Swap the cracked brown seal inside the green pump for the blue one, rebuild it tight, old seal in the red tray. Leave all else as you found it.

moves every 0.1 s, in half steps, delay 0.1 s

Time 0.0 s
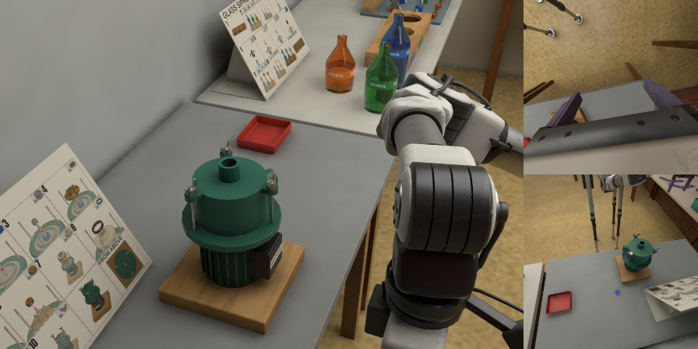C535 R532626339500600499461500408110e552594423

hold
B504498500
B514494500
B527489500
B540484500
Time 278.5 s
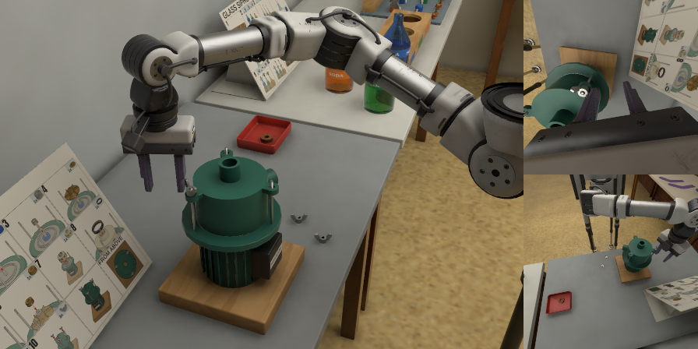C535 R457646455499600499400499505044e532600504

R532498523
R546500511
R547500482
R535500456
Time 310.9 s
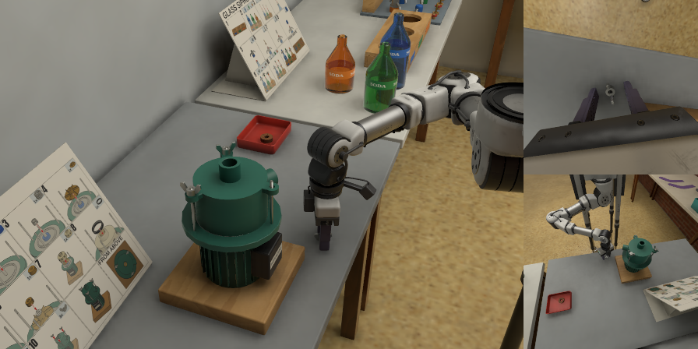C535 R530709491501600499498499400046e605649541

R500500500500500500460
R500498500500500500460
R500498500500500500460
hold
hold
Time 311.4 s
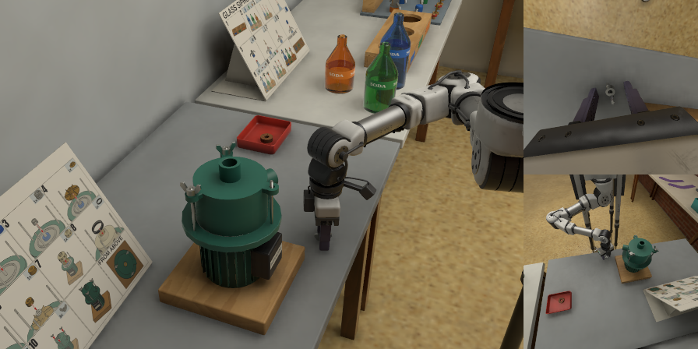C535 R530709491501600499498499400046e605649541

R500500500500500500468
hold
hold
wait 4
R500482500
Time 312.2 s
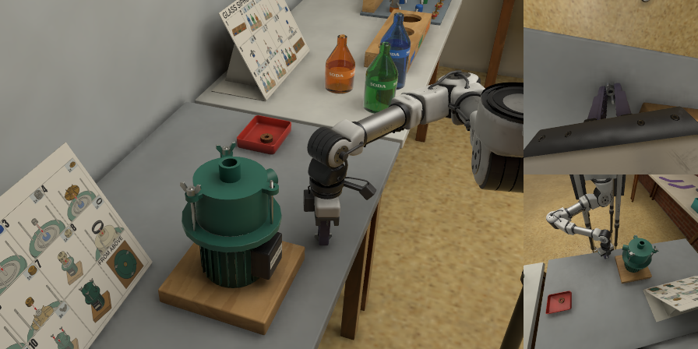C535 R530709491501600499498499400015e605649541

R500458500
R500430500
R498410501500498500500
R501396502500496500500e494452505
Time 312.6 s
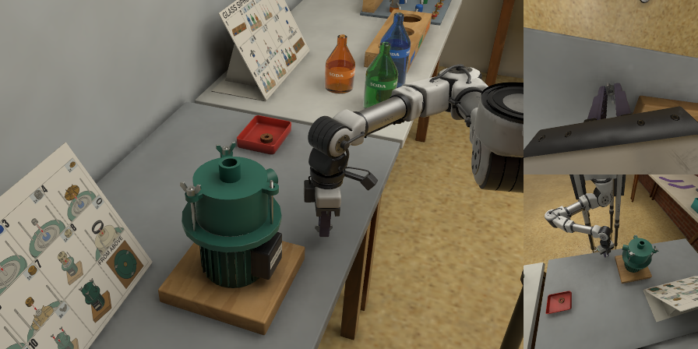C535 R530701491500600499498499400015e605645541

R501390502e490452503
R500388500499496498500e488440504
R500386500499496498500e496404498
R498386501500496500500e501402494
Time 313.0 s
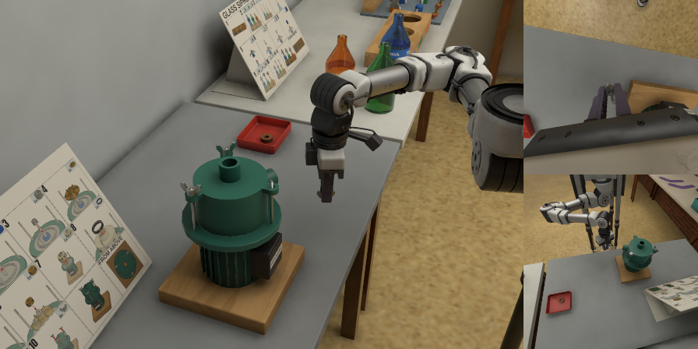C535 R530677491500600499501499400015e603633542

R498388501500496500500e496424491
R494388495e492418486
R486392485499496498500e486402478
R471404464500494500500e459412476
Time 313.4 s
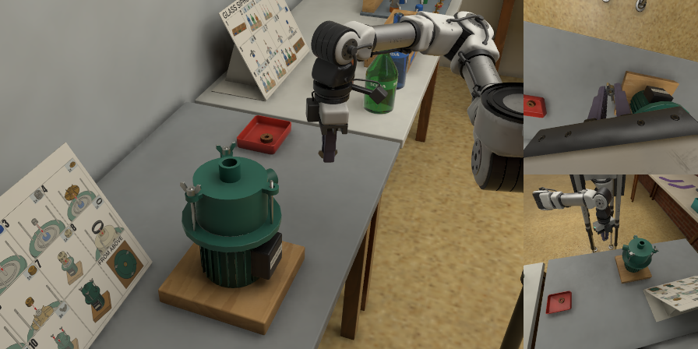C535 R529653491500600499503499400015e603614540

R455422444500494500500e429432476
R442450426500496500500e400458477
R435472417500496500500e388472474
R431490412500496500500e389474466
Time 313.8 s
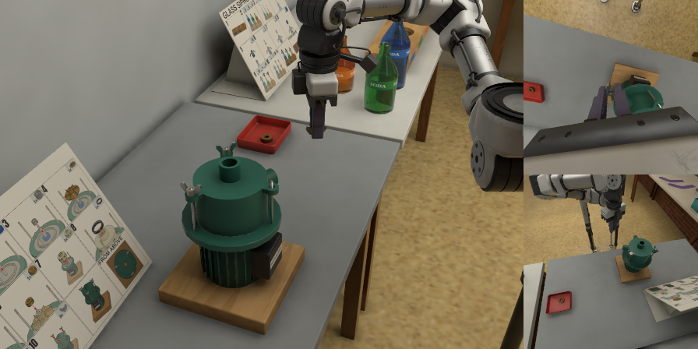C535 R521636480501600499507499400015e589599535

R431498412498496501500e397472457
R435506417498496501500e405484457
R442514426498496501500e404516465
R464526452e432534483
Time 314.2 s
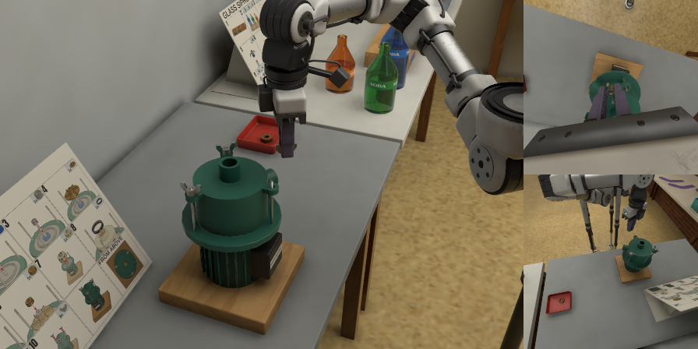C535 R506635461501600499510499401015e566593527

R486534481
R499524498
hold
hold
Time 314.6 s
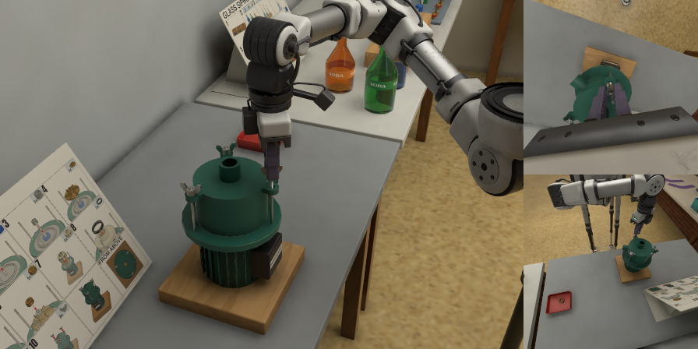C535 R502640455501600499511499401015e557599525

hold
R500508500
R500514500500496500500
R500514500500484500500
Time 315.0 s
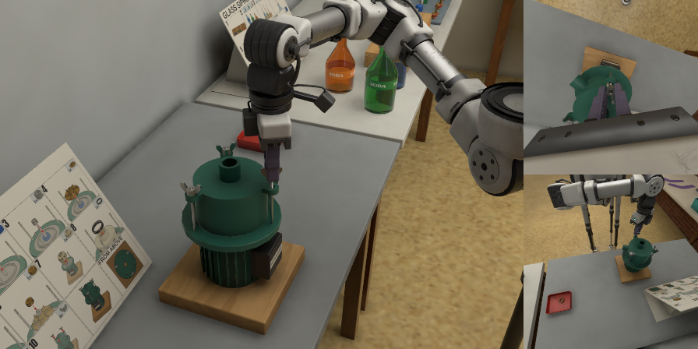C535 R502642455501600499512499401015e557599525

R500508500500470500500
R500506500503464500500
R500506500503462500500
R500506500500462500500
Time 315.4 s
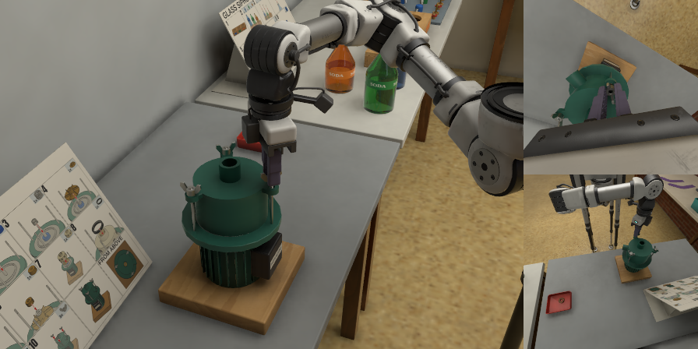C535 R502644455501600500533500405015e556602525

R500504500500462500500
R500504500500464500500
R500506500500466500500
R500508500500478500500
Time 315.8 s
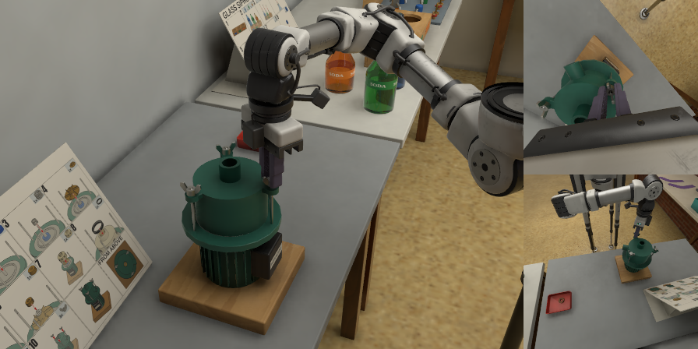C535 R502645455501600500557499418015e554606526

R500506500
R500506500
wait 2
R500506500500546500500
R500506500500592500500e520460497
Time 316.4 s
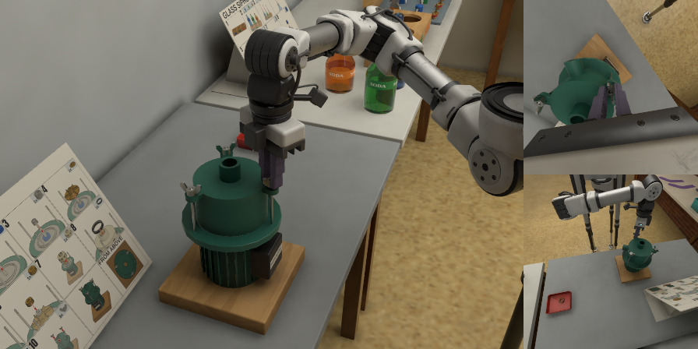C535 R502645455500600500562500422015e553608526

R500508500499614498500
R500508500499616498500
R500506500500616500500e513476498
R498506501500616500500e507490500
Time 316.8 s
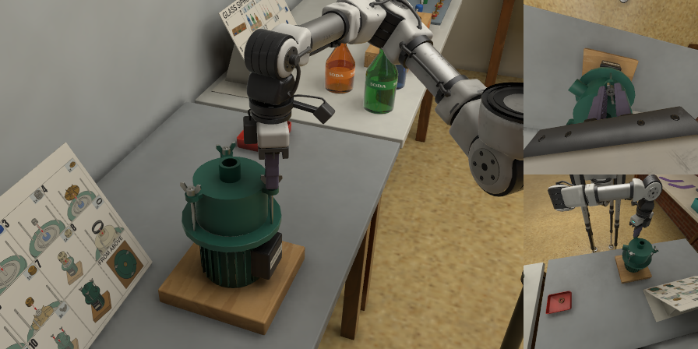C535 R502645455500600499494499400015e558599525

R498506501498616501500e504500502
R498506501498616501500e502504503
R498506501500616500500e501500502
R498506501500608500500e497510502
